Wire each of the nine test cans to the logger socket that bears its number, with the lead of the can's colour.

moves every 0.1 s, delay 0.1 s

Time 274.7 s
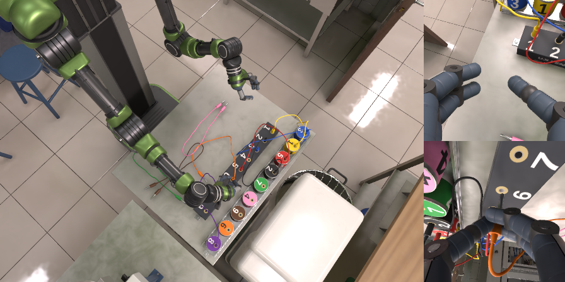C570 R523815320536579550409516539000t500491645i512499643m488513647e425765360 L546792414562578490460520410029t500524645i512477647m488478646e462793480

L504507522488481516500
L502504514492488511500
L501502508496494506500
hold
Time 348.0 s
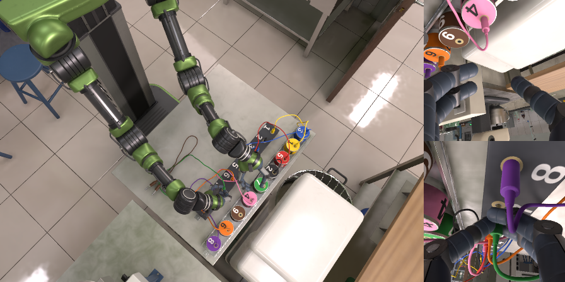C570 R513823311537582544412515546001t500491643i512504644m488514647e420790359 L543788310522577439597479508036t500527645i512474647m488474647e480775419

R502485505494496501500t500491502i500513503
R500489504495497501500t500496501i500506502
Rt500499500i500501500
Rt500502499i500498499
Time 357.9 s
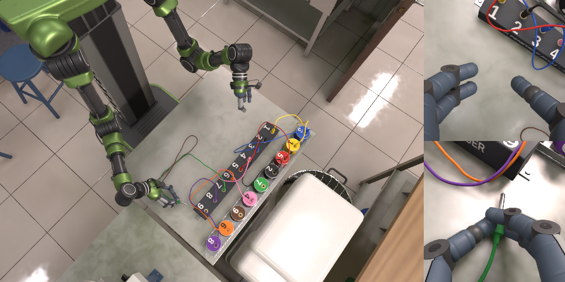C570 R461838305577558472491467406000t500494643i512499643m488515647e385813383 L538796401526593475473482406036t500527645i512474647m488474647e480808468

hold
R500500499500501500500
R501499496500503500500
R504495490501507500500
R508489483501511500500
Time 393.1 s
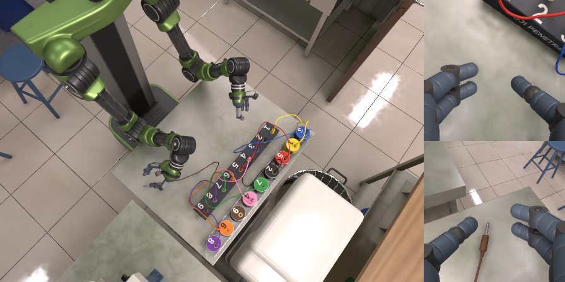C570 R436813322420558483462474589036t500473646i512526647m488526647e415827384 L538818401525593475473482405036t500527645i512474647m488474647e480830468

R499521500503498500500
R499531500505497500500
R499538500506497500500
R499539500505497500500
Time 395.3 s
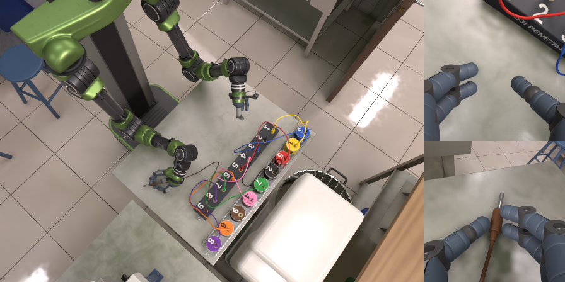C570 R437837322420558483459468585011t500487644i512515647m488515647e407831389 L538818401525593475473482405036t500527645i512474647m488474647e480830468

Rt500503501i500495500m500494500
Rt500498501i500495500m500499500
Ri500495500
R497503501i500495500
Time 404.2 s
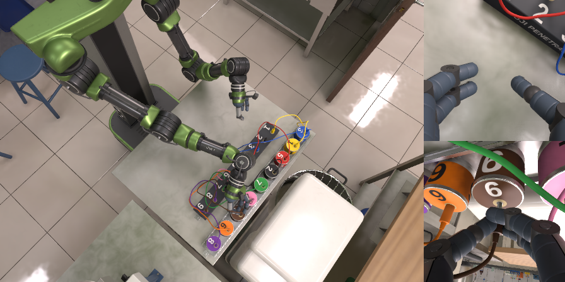C570 R529816289520580443580520556000t500494644i512500643m488514648e455779369 L538818401525593475473482405036t500527645i512474647m488474647e480830468

Rt500520488i500489494m500476489
hold
hold
R498500500t500517491i500492496m500480491
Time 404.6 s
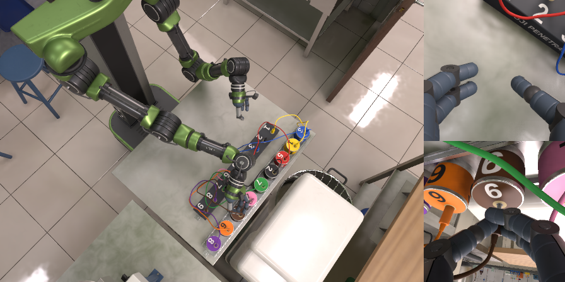C570 R529816289520580443580520556000t500495643i512499643m488513647e455779369 L538818401525593475473482405036t500527645i512474647m488474647e480830468

R498499500t500506497i500502500m500489495
R499495499502496501500t500494501i500512503m500499498
R500492497505493502500t500489502i500515503m500502499
R500488495506490502500t500488503i500513503m500503500
R500486495506490502500t500489503m500503500
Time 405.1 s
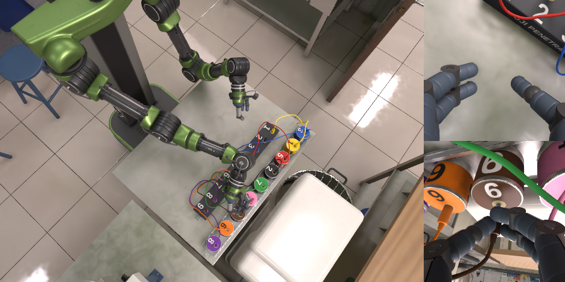C570 R530815289521581446578520560002t500491643i512507645m488513646e454780369 L538818401525593475473482405036t500527645i512474647m488474647e480830468

R500490497504492501500t500493502
Rt500495501m500501500
Rm500499500
Rt500499500m500499500
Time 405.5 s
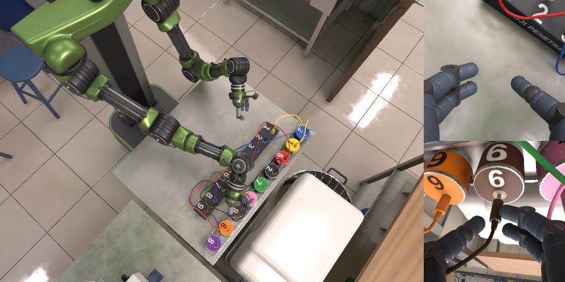C570 R530812288524584452572518567017t500481646i512514646m488516646e453779367 L538818401525593475473482405036t500527645i512474647m488474647e480830468

Rt500501499
Rt500502499
Rt500506499i500496500m500496500
R497500501501501500500
Rt500505500i500496500m500495500
Rt500505500i500495500m500495500
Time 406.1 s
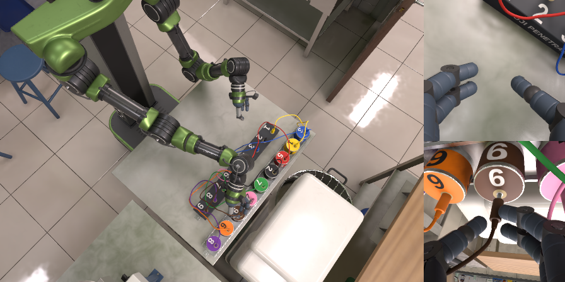C570 R530812287524585453571517568011t500484645i512512646m488513646e453780366 L538818401525593475473482405036t500527645i512474647m488474647e480830468

Rt500505500m500495500
Rt500505500i500495500m500495500
R498501500t500505500i500501500m500495500
R498504500t500507497i500494498m500494498
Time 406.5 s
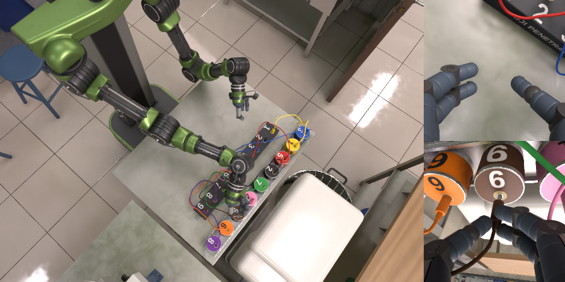C570 R530812288524585453572517567002t500489646i512509647m488508647e453779366 L538818401525593475473482405036t500527645i512474647m488474647e480830468

R498508500t500523487i500481491m500482491
R498513501t500533477i500471484m500472483
R498518500t500529481i500475486m500475486
R497521500m500474485
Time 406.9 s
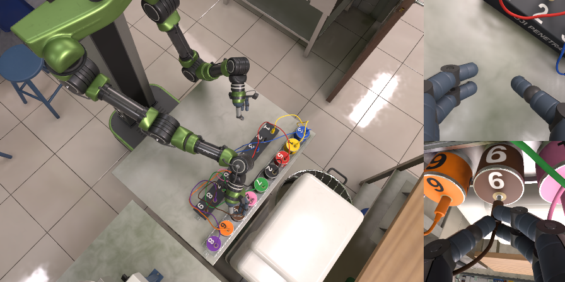C570 R530813288525585453572517567000t500495643i512503645m488508647e453780366 L538818401525593475473482405036t500527645i512474647m488474647e480830468

R496524500i500484490
R496525501i500483490m500473485
R498514501t500525483i500483489m500473484
R498505502
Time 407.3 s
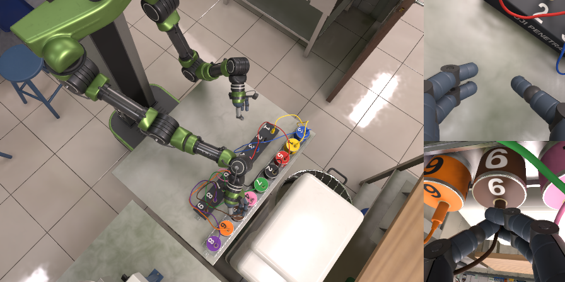C570 R530816287526584452572516567000t500497641i512499643m488506646e452781366 L538818401525593475473482405036t500527645i512474647m488474647e480830468

R499499502t500526483i500482489m500473484
R499494502t500527482i500481488m500472483
R499492502
R499492502t500527480i500480487m500471482
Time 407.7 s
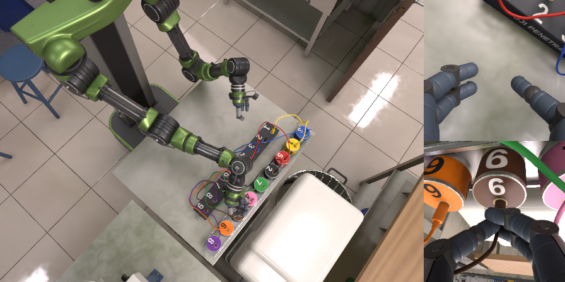C570 R530816287525585453572516567000t500497641i512499643m488507647e453780366 L538818401525593475473482405036t500527645i512474647m488474647e480830468

hold
Rt500527480i500480487m500469481
hold
Rt500528479i500480486m500468479
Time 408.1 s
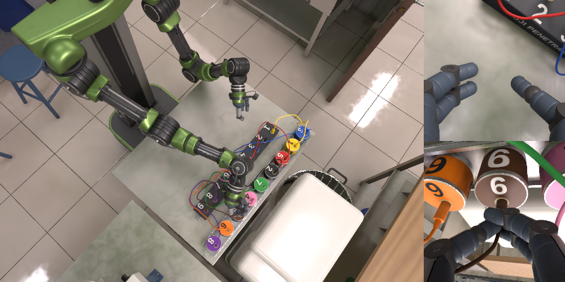C570 R529815287524585453572517567000t500499641i512497642m488507647e453780366 L538818401525593475473482405036t500527645i512474647m488474647e480830468

hold
R500496504t500517489i500491494m500479487
R500499504t500493500i500513502m500501496
Rt500476505i500526505m500517500
Rt500472505i500527504m500519499
R498494505t500472505i500524504m500520500
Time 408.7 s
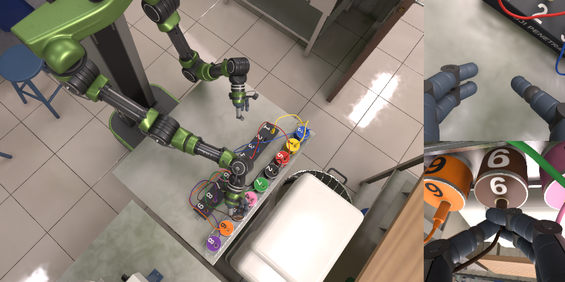C570 R530816287524585453572517567000t500494641i512503642m488511646e453780366 L538818401525593475473482405036t500527645i512474647m488474647e480830468

R496490506t500480501m500510500
R492480511t500487500m500503500
R489471518t500493500i500501500
R483463528t500498500m500499500
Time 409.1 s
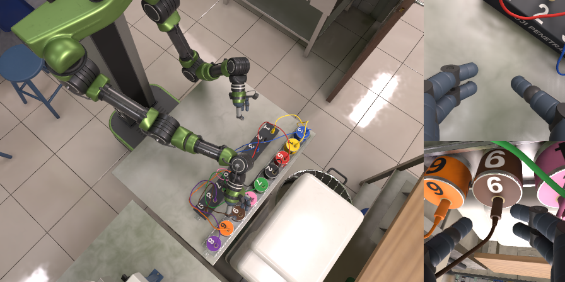C570 R529813289524585453572517568045t500465645i512526646m488527646e453782367 L538818401525593475473482405036t500527645i512474647m488474647e480830468

R479460537t500502500
R478464539t500504500
R480470536t500508500
R485479527t500508500
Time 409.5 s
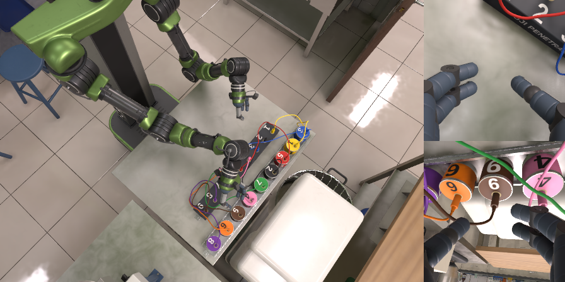C570 R523800300525585453572517568045t500464645i512526646m488527646e451790372 L538818401525593475473482405036t500527645i512474647m488474647e480830468

R490486519
R494493510
hold
Rt500501500
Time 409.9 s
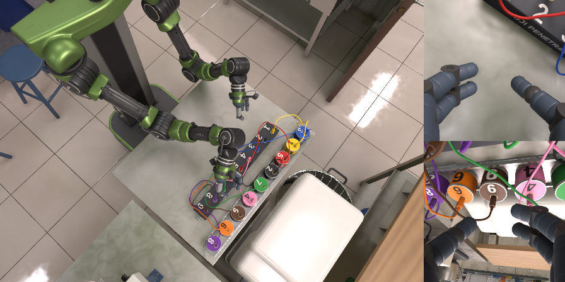C570 R520795307524585453572517568038t500472646i512526646m488527646e450793375 L538818401525593475473482405036t500527645i512474647m488474647e480830468

hold
hold
R495499504499499499500
R490500509498497497500
R480502519495495494500
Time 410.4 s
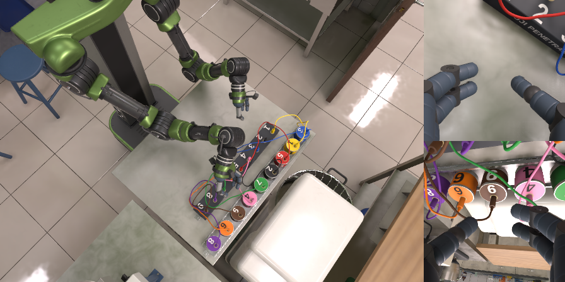C570 R519794308525585453572517568037t500473646i512526646m488527646e450793376 L538818401525593475473482405036t500527645i512474647m488474647e480830468

R470504528493493491500
R459506539491490487500
R451508546489487485500
R446512551488486483500
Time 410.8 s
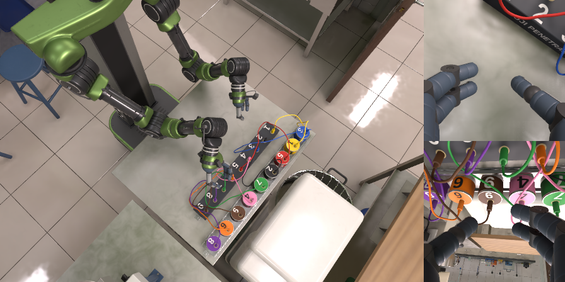C570 R510796318539577449567515573036t500473646i512526646m488527646e441808382 L538818401525593475473482405036t500527645i512474647m488474647e480830468

R444515552488486482500
R445519552488486482500
R447521551488486482500
R453521545489487484500
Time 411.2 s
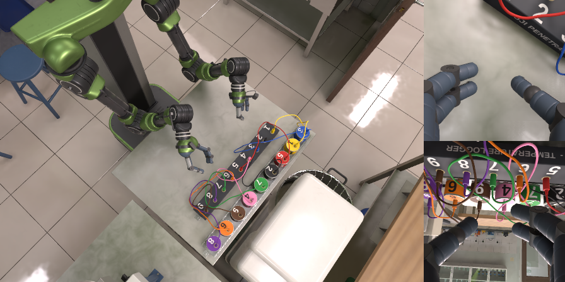C570 R492801336562559448557513581036t500473646i512526646m488527646e414830395 L538818401525593475473482405036t500527645i512474647m488474647e480830468

R460519538490489487500
R471514527493492490500
R481509519496494493500
R490504510
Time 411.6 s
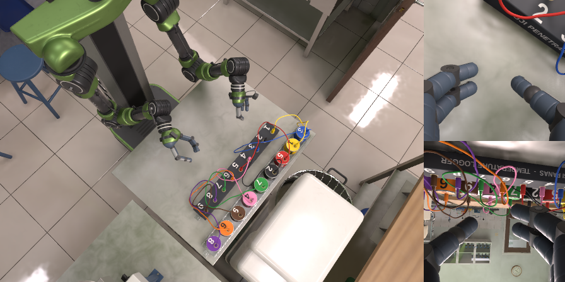C570 R480806348576543450548515586036t500473646i512526646m488527646e382838406 L538818401525593475473482405036t500527645i512474647m488474647e480830468

R495502505499498499500
hold
hold
hold
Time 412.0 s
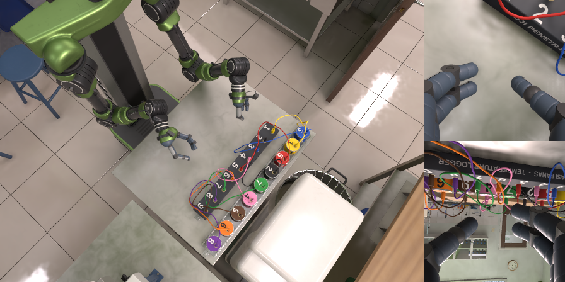C570 R478807350578541452546515587036t500473646i512526646m488527646e376839408 L538818401525593475473482405036t500527645i512474647m488474647e480830468

hold
hold
R500500500
R500501500
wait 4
